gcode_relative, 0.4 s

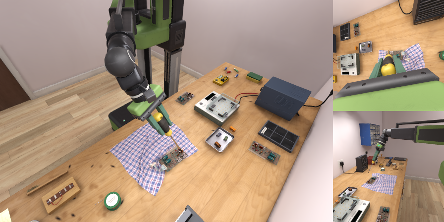R 401 681 218, -27 37 -89, 96 12 -24, 33. Camera 654 931 646, -51 -49 -70, -71 70 3

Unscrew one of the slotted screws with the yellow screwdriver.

G91 G1 X-34.7 Y24.4 Z-17.4 A-11.3 B-6.5 C-0.1 S0.0
